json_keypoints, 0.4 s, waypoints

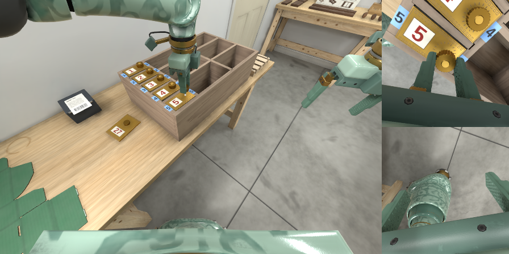R 427 -373 237, 0 1 -100, -21 -98 -1, 110. L 550 20 206, 0 0 -100, 96 -28 0, 27. Base. Head 0 54. Camera 171 0 501, 58 0 -81, 0 -100 0
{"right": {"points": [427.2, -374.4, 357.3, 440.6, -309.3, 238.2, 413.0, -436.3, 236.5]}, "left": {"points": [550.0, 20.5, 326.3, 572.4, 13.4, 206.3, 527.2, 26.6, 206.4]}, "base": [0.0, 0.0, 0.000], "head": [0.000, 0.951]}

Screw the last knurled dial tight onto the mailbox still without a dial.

{"right": {"points": [427.2, -374.3, 357.4, 440.6, -309.1, 238.3, 413.0, -436.2, 236.6]}, "left": {"points": [547.8, 19.4, 312.7, 566.2, 18.3, 192.7, 529.1, 19.5, 192.7]}}
